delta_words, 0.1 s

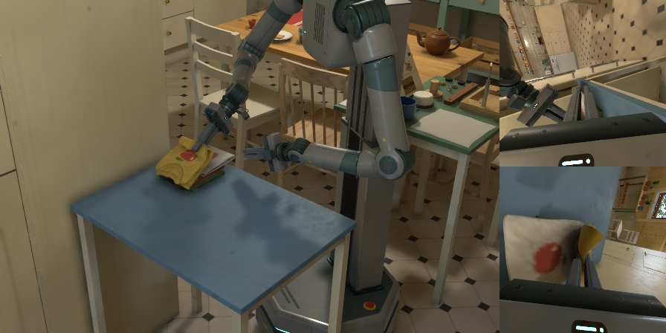R -179 1077 2042, -54 57 -61, -38 -82 -43, 7. L 0 1112 2083, -69 37 63, 24 93 -28, 8. Base. Camera 1977, 0 49 87, 100 -1 0

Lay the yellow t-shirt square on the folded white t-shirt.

R right 0 close 1 L left 20 down 9 away 23 tipaway 2 ccw 2 tipright 1 open 1 B500500500
